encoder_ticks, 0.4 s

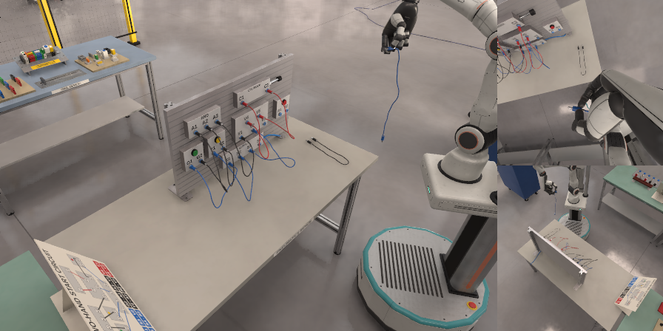R joints 43 0 75 -34 148 -13, 430 -129 577, 2 87 -49, 24 -48 -84, 0, tips 24 51 155, 26 78 157, 9 64 89, -15 61 80, -31 59 72. Torso joints 531. Base. Camera 692 1326 1093, 16 -76 -63, -98 -21 1
2538,2051,2903,1661,3731,1897,0,24,51,155,26,78,157,9,64,89,-15,61,80,-31,59,72,531,0,0,2048

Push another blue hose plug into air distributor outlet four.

2538,2051,2903,1659,3732,1895,0,24,58,152,28,71,153,9,64,89,-15,62,79,-31,59,72,531,74,86,1953
